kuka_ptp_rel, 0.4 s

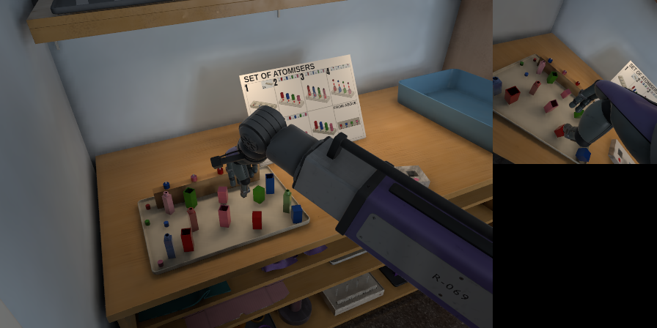R joints -7 105 74 -17 -73 28, 689 46 969, 0 0 -100, 94 -34 0, 32, tips 15 24 122, 24 71 123, 6 71 123, -9 31 78, -19 32 71. Torso joints 522. Base. Camera 195 430 1466, 63 -52 -57, -66 -75 -5

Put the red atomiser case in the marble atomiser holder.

PTP_REL {A1 -7.89, A2 -4.59, A3 55.4, A4 -7.83, A5 -1.42, A6 15.61}
GRIP(32.0)
